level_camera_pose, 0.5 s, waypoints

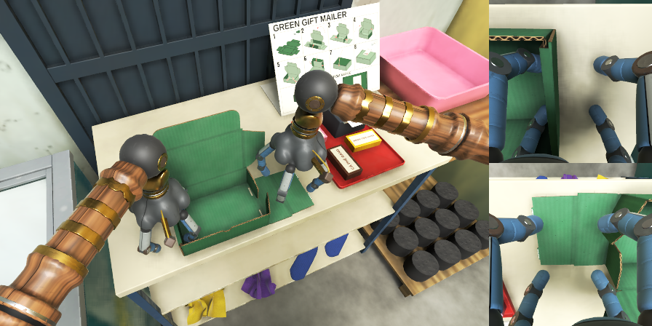R 116 636 449, -7 100 -2, -93 -6 37, 103, tips 0 -61 179, 61 0 179, 0 61 179, -61 0 179. L -198 687 332, -5 100 -2, -38 -3 -93, 90, tips 0 55 179, 55 1 179, 0 -55 179, -55 0 179. Base. Camera 1530, 0 78 62, 100 0 0
R529659362493600498407494537103t500500500i500500500m500500500r500500500 L451672333495600498462497407090t500500500i500500500m500500500r500500500 B500500500

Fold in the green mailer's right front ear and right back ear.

R521668360501600500408501539103 L450675332492600497463494407092i507500503m500499502
